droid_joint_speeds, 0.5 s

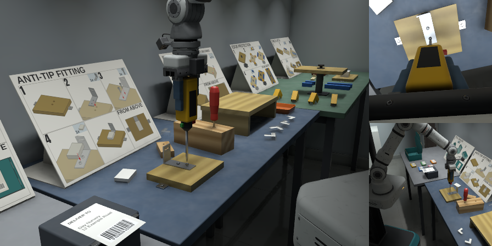R joints -26 29 102 0 49 -2, 541 233 988, 0 0 -100, 46 -89 0, 42. Torso joints 525. Base. Camera -232 525 1179, 90 -33 -28, -35 -94 -1

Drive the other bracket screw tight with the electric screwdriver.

[0.00, 0.03, 0.02, 0.00, -0.06, 0.00, 0.71, 0.000, 0.000, 0.000, 0.000]
